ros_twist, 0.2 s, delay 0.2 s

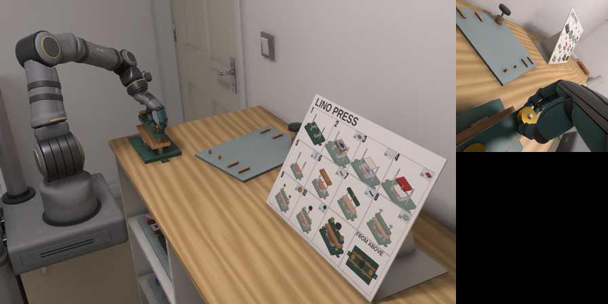R 366 199 1049, 0 0 -100, 38 -93 1, 21, tips 10 23 104, 20 56 105, 3 56 106. Base. Camera -2 -1245 1652, 34 83 -43, 91 -41 -7

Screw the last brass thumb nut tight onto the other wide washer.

twist: {linear: {x: -0.004, y: -0.001, z: 0.002}, angular: {x: -0.01, y: 0.00, z: -0.17}}
gripper: {position: 0.005}
thumb: {thumb_x: 0.000, thumb_y: 0.000, thumb_z: 0.000}
index: {index_x: -0.004, index_y: -0.004, index_z: -0.005}
middle: {middle_x: 0.000, middle_y: 0.000, middle_z: -0.005}
cmd_vel: {linear: {x: 0.000, y: 0.000}, angular: {z: 0.00}}
